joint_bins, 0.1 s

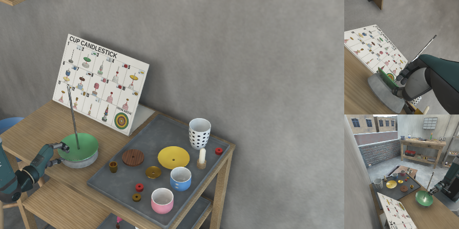R joints -1 46 129 -87 -4, 633 22 55, 82 -3 -57, 57 7 82, 18, tips 15 30 124, 21 62 125, 4 63 125. Torso joints 501. Base. Camera 14 -896 1121, 63 44 -64, 60 -80 3

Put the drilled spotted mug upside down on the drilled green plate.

130 127 131 126 128 46 128 128 128 128 128 128 128 128 128 128 128 128 128
